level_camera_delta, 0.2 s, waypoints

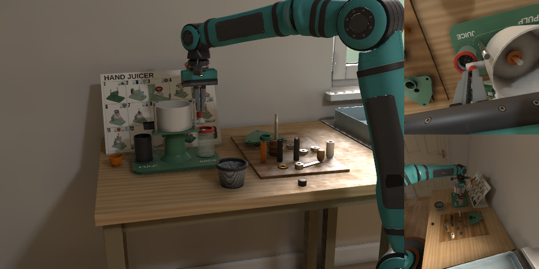R -16 323 1389, 0 100 0, -98 0 -19, 5. Camera 505, -1 29 96, 100 3 0

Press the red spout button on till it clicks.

R495503499500500500502
